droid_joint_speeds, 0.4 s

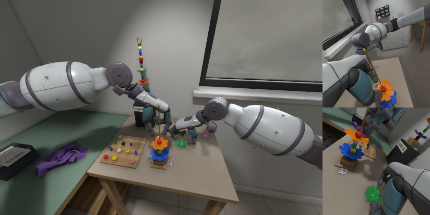R joints 106 44 -72 110 85 -62 -12, 690 -25 826, 1 0 -100, 28 96 0, 34, tips 24 21 139, 23 96 140, 9 55 93. L joints 127 57 -82 121 111 -62 -2, 584 82 969, -22 -9 -97, -37 93 0, 13, tips 21 -34 153, 23 -82 155, 9 -54 93. Torso joints 295. Base. Head 10 30. Camera 262 15 1269, 85 15 -50, 17 -99 0

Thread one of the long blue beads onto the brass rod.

[0.00, 0.00, 0.00, 0.01, 0.00, 0.00, 0.00, 0.71, 0.000, 0.000, 0.000, 0.000, 0.000, 0.000, 0.000, 0.000, 0.000, -0.08, 0.28, -0.11, 0.09, -0.31, 0.15, 0.12, 0.89, 0.000, 0.000, 0.000, 0.000, 0.000, 0.000, 0.000, 0.000, 0.000, 0.002, 0.000, 0.000, 0.000, 0.00, 0.00]
